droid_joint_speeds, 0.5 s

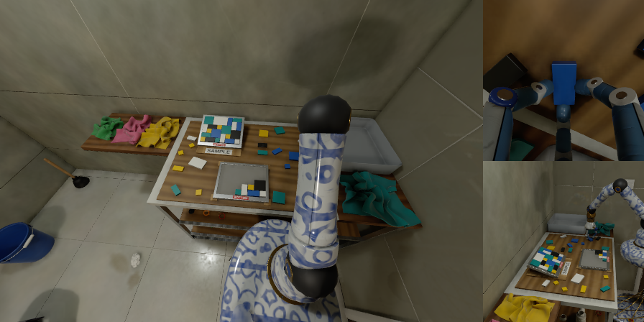R joints -12 37 -36 111 32 42 -48, 476 -131 28, 0 -1 -100, 100 8 0, 27, tips 0 -21 147, 20 12 147, -17 10 147. Torso joints 527. Base. Head 6 53. Camera 14 159 703, 60 6 -80, 11 -99 0

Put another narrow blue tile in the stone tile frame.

[-0.31, -0.28, -0.06, 0.09, -0.34, 0.07, 0.00, 0.92, 0.000, -0.003, 0.000, 0.005, 0.002, 0.003, -0.007, 0.003, 0.004, 0.000, 0.000, 0.000, 0.000, 0.00, 0.00]
